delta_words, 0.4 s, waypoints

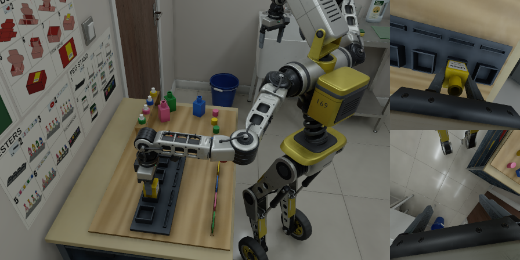R 373 604 1388, 0 100 0, -82 0 -57, 110. L -133 819 682, 0 100 0, -13 0 -99, 44. Base. Camera 899, 1 64 77, 100 -2 0

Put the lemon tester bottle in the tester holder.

R right 0 L up 1 open 20 B500500500
